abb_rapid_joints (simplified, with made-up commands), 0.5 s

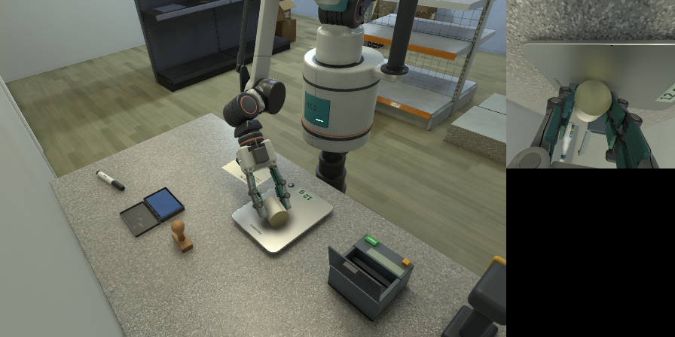R joints -14 55 161 41 69 -68, 637 305 54, 21 67 -71, -96 29 0, 48. Torso joints 257. Camera 1007 738 625, -47 -63 -62, -77 63 -7
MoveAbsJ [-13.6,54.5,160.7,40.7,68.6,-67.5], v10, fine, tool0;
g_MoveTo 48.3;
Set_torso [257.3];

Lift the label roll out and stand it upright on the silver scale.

MoveAbsJ [-16.0,49.6,155.4,32.5,69.6,-73.4], v80, fine, tool0;
g_MoveTo 39.0;
